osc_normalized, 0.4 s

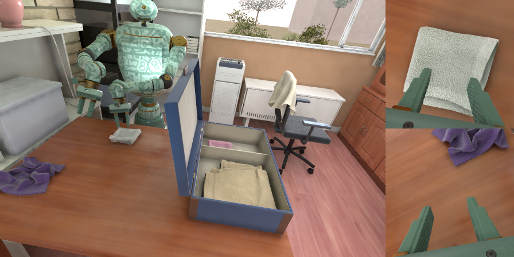R 703 -114 224, 51 -14 -85, -28 -96 -1, 47. L 542 -2 82, 30 18 -94, 2 -98 -18, 50. Base. Camera 1521 429 709, -85 -2 -52, -8 99 9

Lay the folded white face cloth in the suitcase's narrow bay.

[0.000, 0.000, 0.000, 0.000, 0.000, 0.000, 0.15, 0.017, 0.310, 0.058, -0.364, 0.093, 0.008, 0.09, 0.000, 0.000, 0.000]
